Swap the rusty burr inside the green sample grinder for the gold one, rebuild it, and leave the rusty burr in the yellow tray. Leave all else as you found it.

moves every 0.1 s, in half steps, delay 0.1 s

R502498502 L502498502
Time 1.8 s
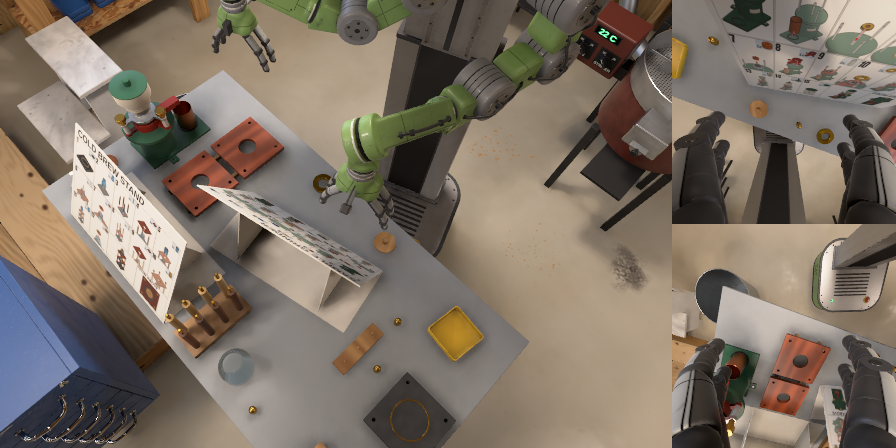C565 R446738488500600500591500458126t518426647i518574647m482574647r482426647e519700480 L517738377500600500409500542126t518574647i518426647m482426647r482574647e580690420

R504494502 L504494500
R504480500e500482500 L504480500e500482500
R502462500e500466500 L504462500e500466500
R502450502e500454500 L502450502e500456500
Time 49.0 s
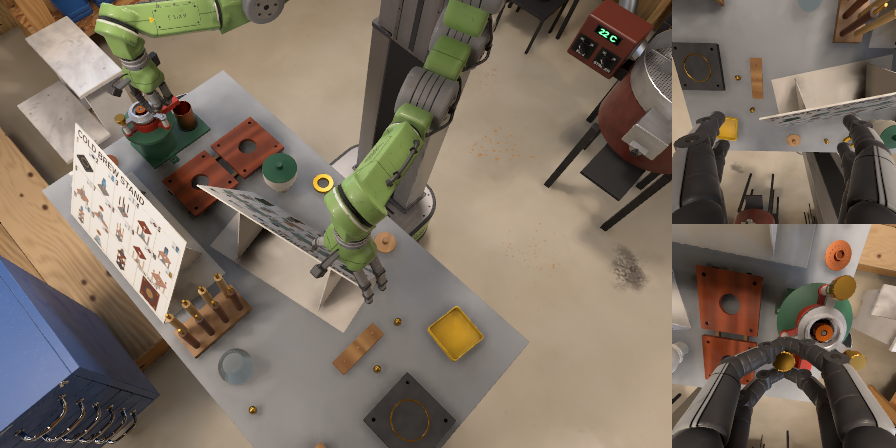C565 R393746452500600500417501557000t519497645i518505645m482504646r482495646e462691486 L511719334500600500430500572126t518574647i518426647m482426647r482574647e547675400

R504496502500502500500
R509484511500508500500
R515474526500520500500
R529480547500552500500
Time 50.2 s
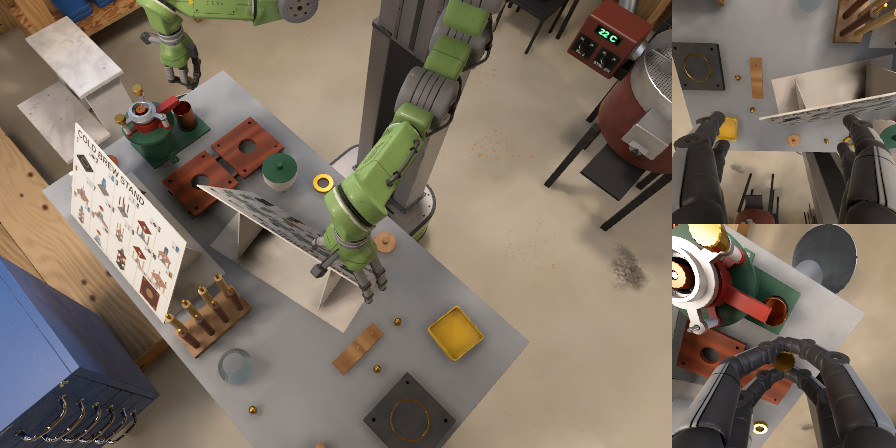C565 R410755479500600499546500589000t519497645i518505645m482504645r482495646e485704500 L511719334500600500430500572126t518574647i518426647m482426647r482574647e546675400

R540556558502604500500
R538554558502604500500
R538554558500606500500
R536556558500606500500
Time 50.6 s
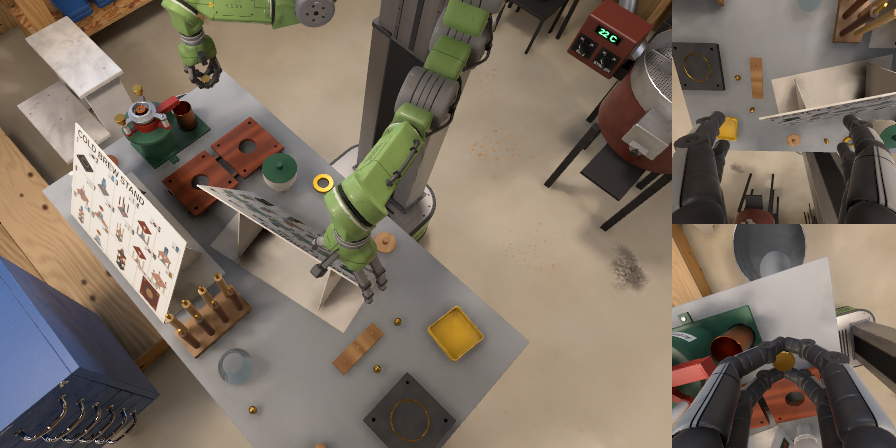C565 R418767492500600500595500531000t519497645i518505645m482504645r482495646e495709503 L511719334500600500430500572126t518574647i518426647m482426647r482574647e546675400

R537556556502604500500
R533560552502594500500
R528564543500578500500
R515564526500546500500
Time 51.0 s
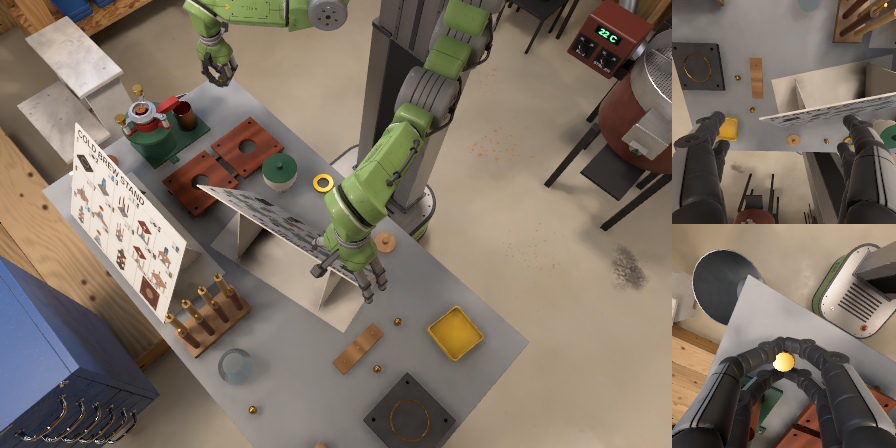C565 R425778502500600500594500467000t519497645i518505645m482504645r482495646e501711503 L511719334500600500430500572126t518574647i518426647m482426647r482574647e546675400

R507560509502516500500
R502544502
R502526502
R502510500
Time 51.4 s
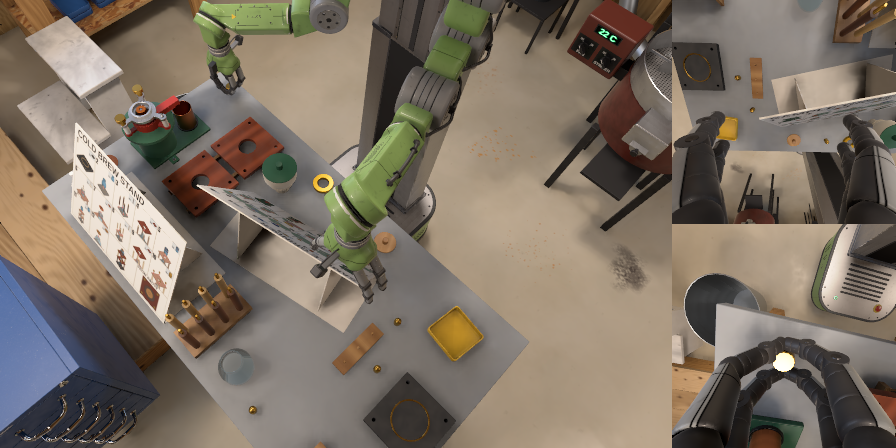C565 R427791505501600500585499448000t519497645i518505645m482504645r482495646e502713503 L511719334500600500430500572126t518574647i518426647m482426647r482574647e546675400

hold
hold
hold
R502502502t499534473i500453457m500453456r500547456
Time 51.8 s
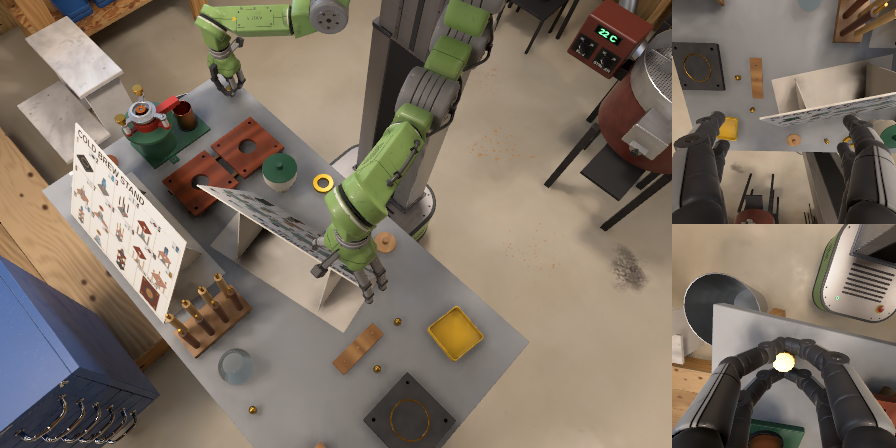C565 R427792505500600500586500448000t519497645i518505645m482504645r482495646e502713503 L511719334500600500430500572126t518574647i518426647m482426647r482574647e546675400

R502504502t499524482i500463471m500463471r500537471
Rt499503496i500489492m500490492r500511492
R502506500t500486501i500511500m500512500r500489500
Rt500485502i500514502m500515501r500486501
R500502502m500513502
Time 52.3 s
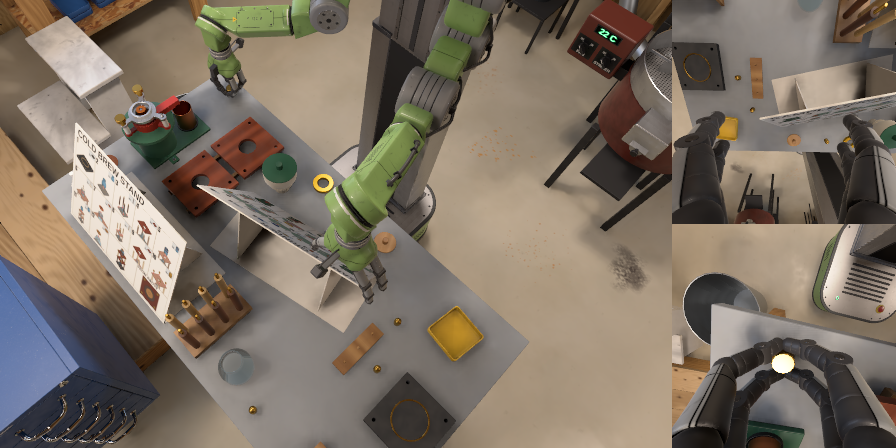C565 R427793505500600500586500448008t519487645i518511645m482511645r482489645e502713503 L511719334500600500430500572126t518574647i518426647m482426647r482574647e546675400

Rr500491502
hold
R502494500i500501500r500499500
R502474500
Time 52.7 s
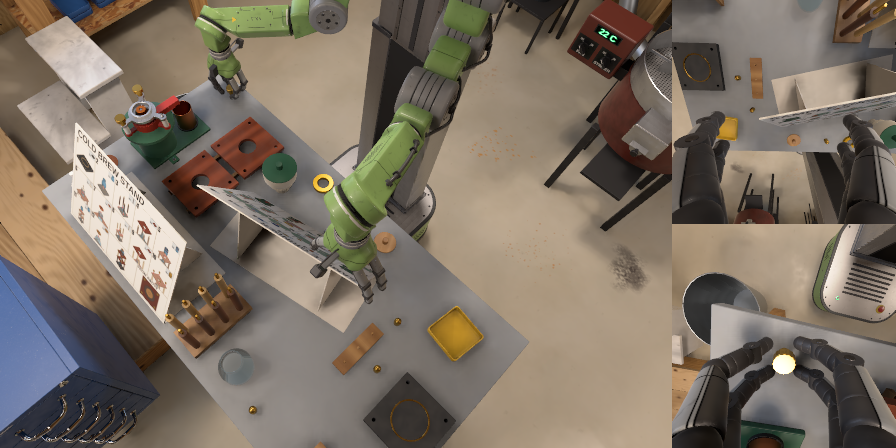C565 R427792505500600500586500448022t519481647i518519647m482519646r482481647e502713503 L511719334500600500430500572126t518574647i518426647m482426647r482574647e546675400

R498450500500506500500
R485430490500528500500
R470420479498554500500
R451420469498580500500
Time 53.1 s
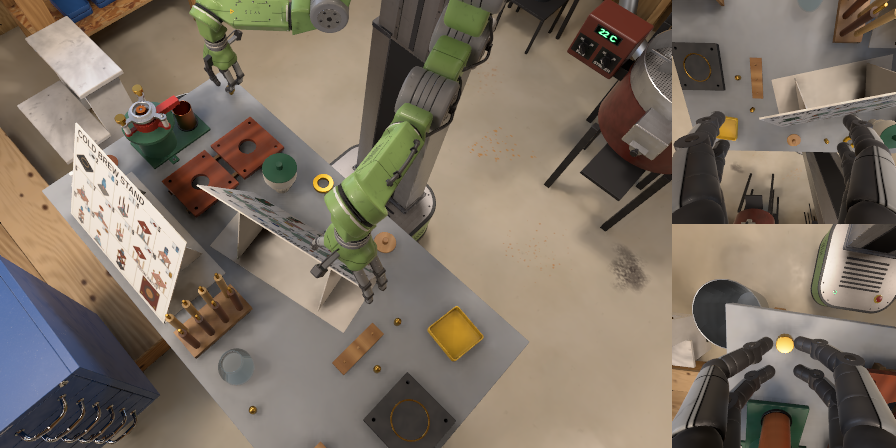C565 R423779503500600500573500432022t519481647i518519647m482519646r482481646e500712503 L511719334500600500430500572126t518574647i518426647m482426647r482574647e546675400

R440424462500600500500
R434428457500610498500
R434428455498612498500
R436428455498612500500
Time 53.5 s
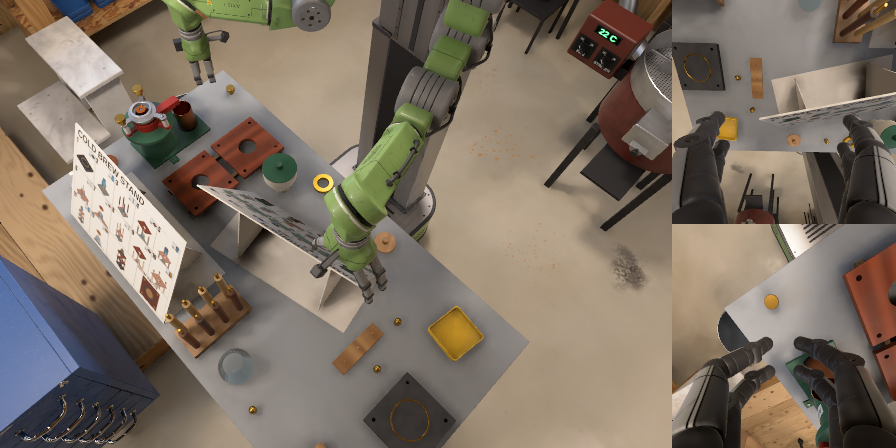C565 R410763494500600500504500400022t519481647i518519647m482519646r482481646e486711502 L511719334500600500430500572126t518574647i518426647m482426647r482574647e546675400

R438428457500610500500
R436430457500610500500
R434434455498612500500
R430444453498610500500
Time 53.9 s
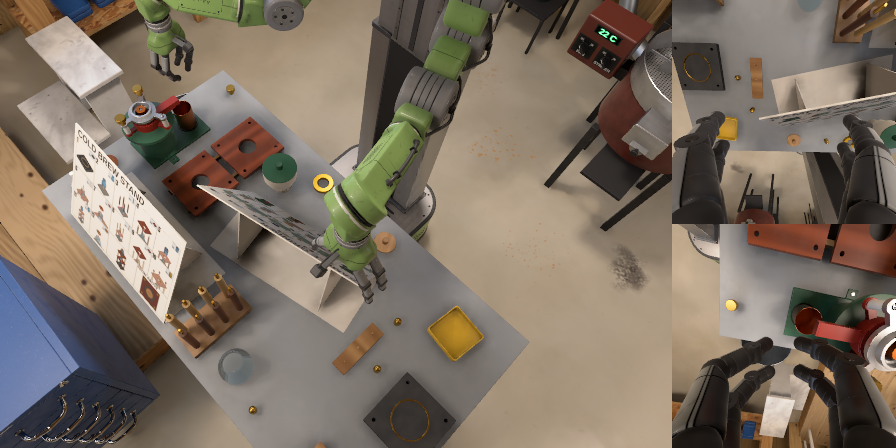C565 R398750486500600500437500422022t519481647i518519647m482519646r482481646e473708499 L511719334500600500430500572126t518574647i518426647m482426647r482574647e546675400

R425454450500610502500
R423466448500608502500
R429476451500598502500
R447492464498572502500
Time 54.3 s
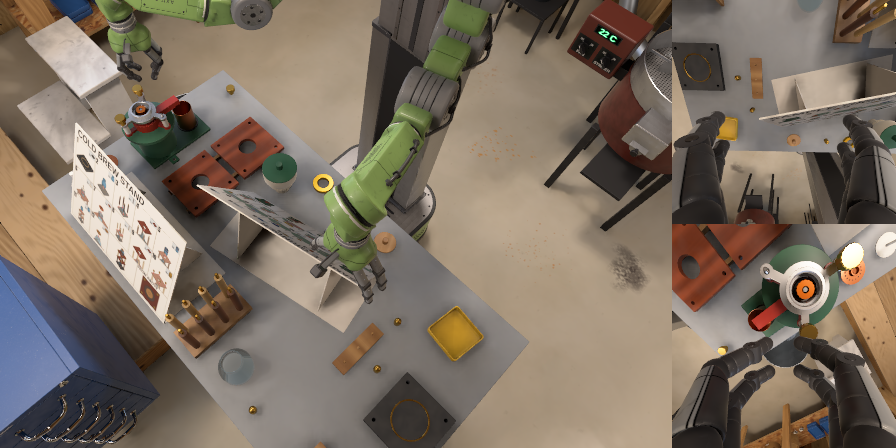C565 R381742474500600501400500492022t519481647i518519647m482519646r482481646e455702493 L511719334500600500430500572126t518574647i518426647m482426647r482574647e546675400

R470508479498544502500
R491516491498520502500
R502518500
R504510502
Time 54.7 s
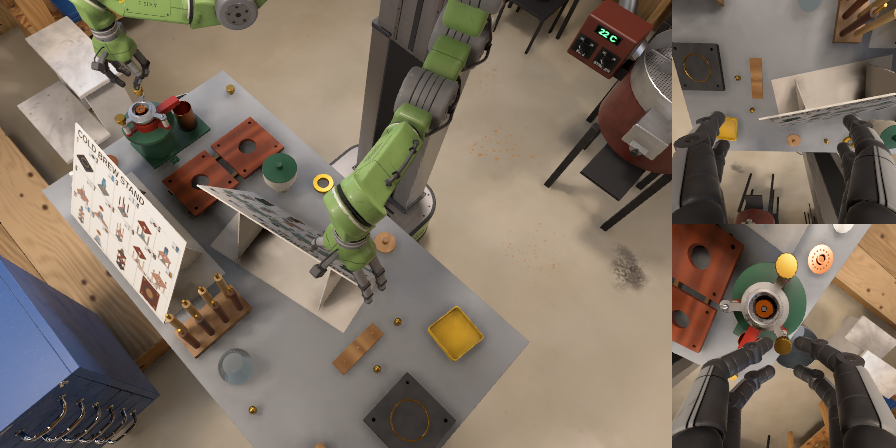C565 R375744470501600500402501521022t519481647i518519647m482519646r482481646e447699490 L511719334500600500430500572126t518574647i518426647m482426647r482574647e547675401

hold
hold
hold
hold
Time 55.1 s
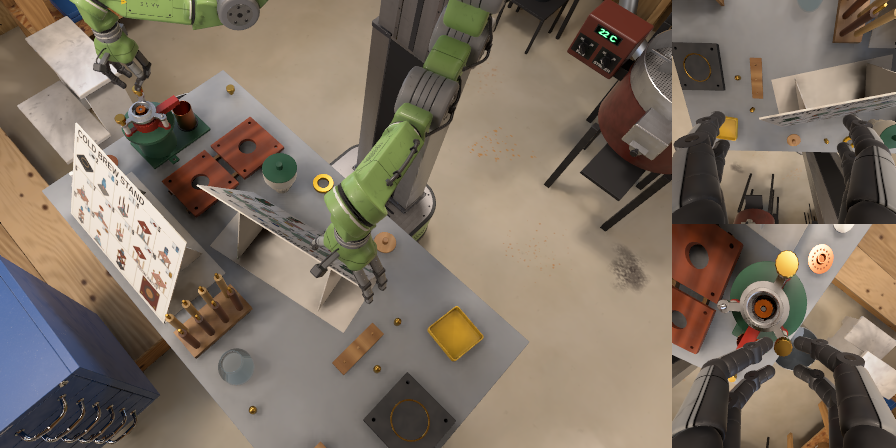C565 R375745470500600500402500520022t519481647i518519647m482519646r482481646e448699490 L511719334500600500430500572126t518574647i518426647m482426647r482574647e547675400

hold
hold
R504514500t500501500e498514498
R504528500
R502532500
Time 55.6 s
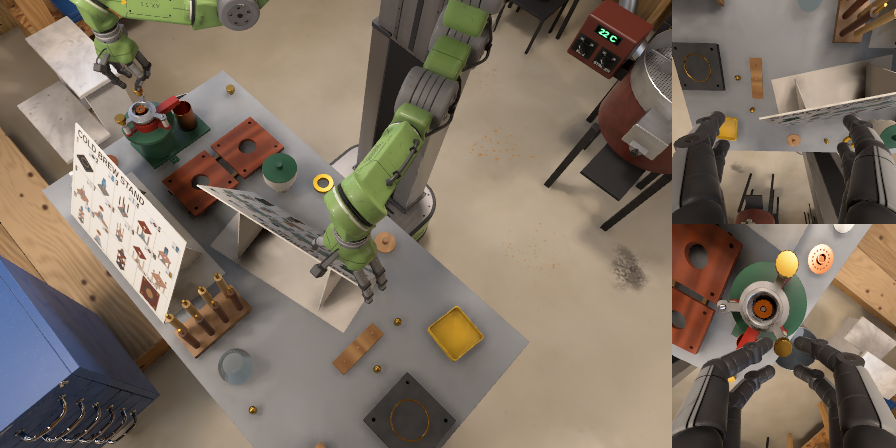C565 R375746470500600500402500520022t519481647i518519647m482519646r482481646e448701490 L511719334500600500430500572126t518574647i518426647m482426647r482574647e547676400

R500526500
R502522500
R504514500
hold
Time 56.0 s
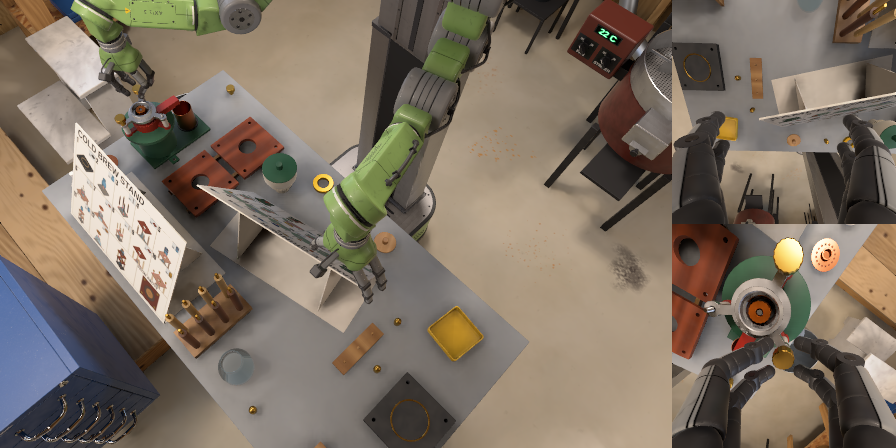C565 R375752470500600500402500520021t519482647i518519647m482519646r482481646e448702490 L511719334500600500430500572126t518574647i518426647m482426647r482574647e546676400

hold
hold
Rt500503500i500497500m500498500r500502500
R502500502t500505500i500495500m500496500r500504500
Rt500505500i500495500
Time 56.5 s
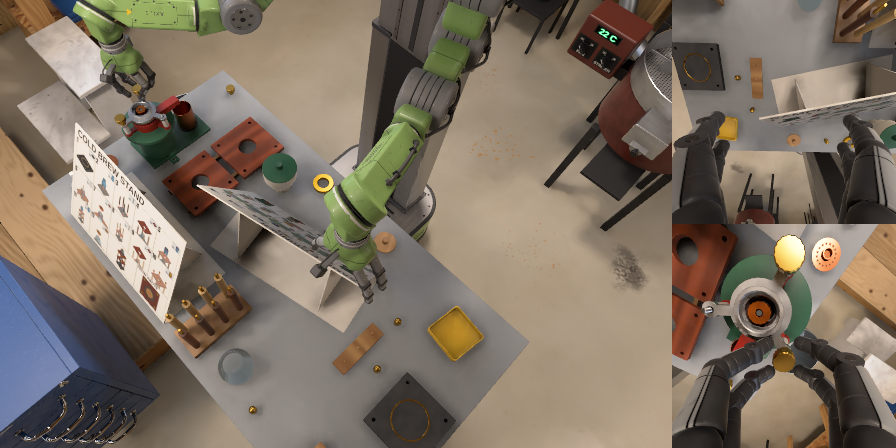C565 R375753470500600500402500520019t519483647i518518647m482518646r482482646e449703490 L511719334500600500430500572126t518574647i518426647m482426647r482574647e546676400

Rt500505500i500495500m500496500r500504500
Rt500505500i500495500m500495500r500504500
Rt500505500i500495500r500504500
Rt500505500i500495500m500495500r500504500
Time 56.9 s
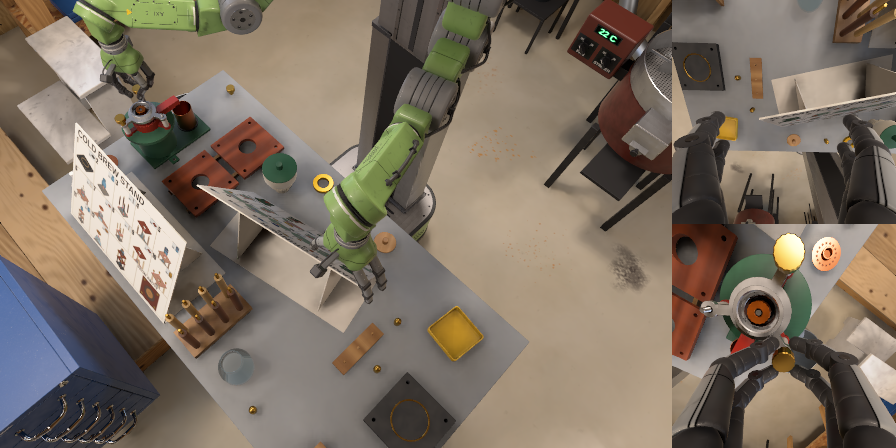C565 R375753470500600500402500520008t519489647i518513647m482514646r482486646e449703491 L511719334500600500430500572126t518574647i518426647m482426647r482574647e546676400

R502498500t500505500i500494500m500495500r500504500
Rt500505500i500494500m500495500r500504500
Rm500495500r500504500
Rm500495500r500505500
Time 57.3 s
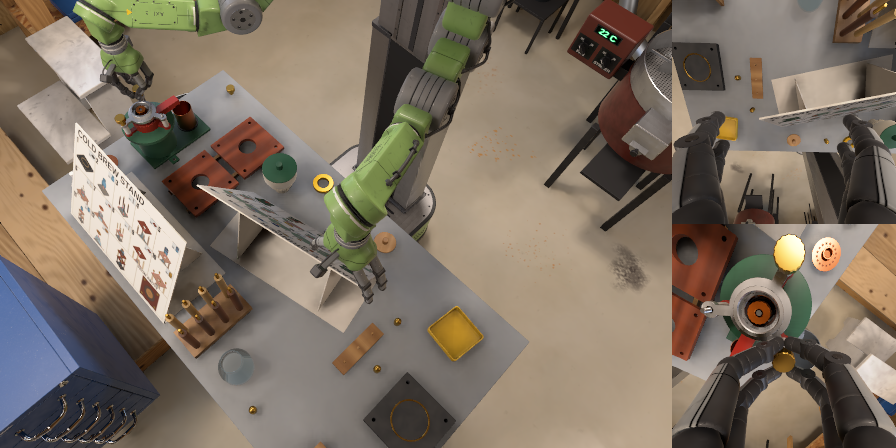C565 R375753470500600500402500520000t519494647i518508647m482509647r482490646e449703490 L511719334500600500430500572126t518574647i518426647m482426647r482574647e546676400

Rr500505500
Rt500516491i500476487m500479488r500520489
Rt500523486i500467479m500469480r500530481
Rt499530480i500458468m500461470r500538471
Rt499537470i500449451m500453454r500547455
hold
Ri500450451m500453455
Rr500546457
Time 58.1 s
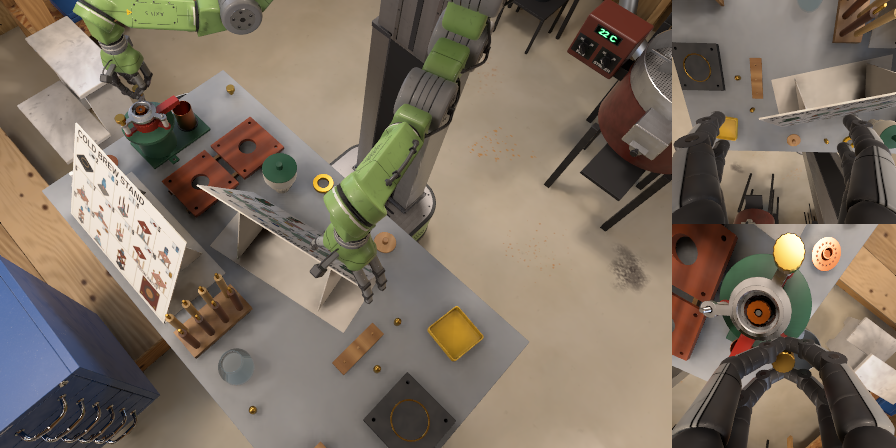C565 R375753470500600500402500520000t519497645i518506647m482504645r482495645e449703491 L511719334500600500430500572126t518574647i518426647m482426647r482574647e546676400

hold
hold
R502496500
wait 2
R504496500500452500500
R504496500500402500500
R502496500500382500500
R502496500500380500500
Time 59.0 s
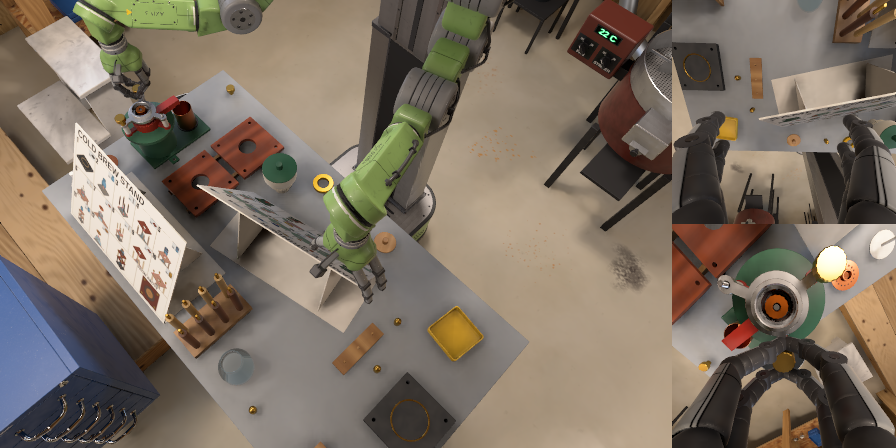C565 R375753470500600500407500464000t519497645i518506647m482504645r482495645e449702491 L511719334500600500430500572126t518574647i518426647m482426647r482574647e546676400

R502496500500380502500
R504496500500380502500
R502496500500380500500
R502496500500380500500
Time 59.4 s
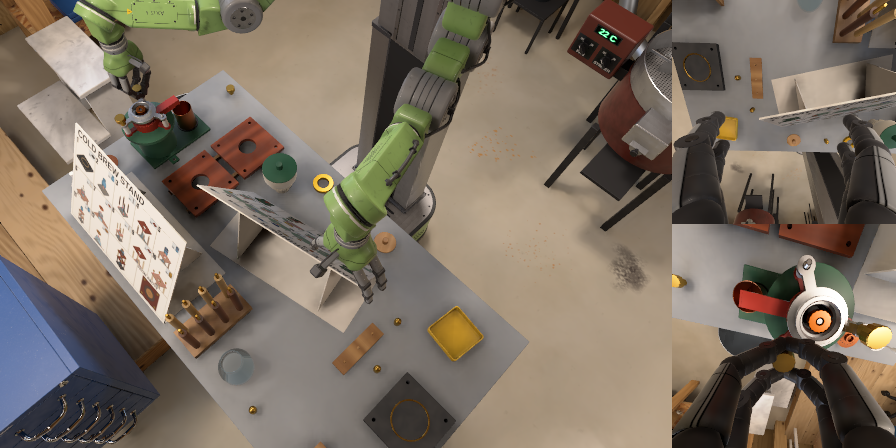C565 R375753470500600499469499405000t519497645i518506647m482503645r482495645e449702491 L511719334500600500430500572126t518574647i518426647m482426647r482574647e546676400

R502496500500380500500
R502496500500380500500
R502496500500380500500
R502496502500380502500
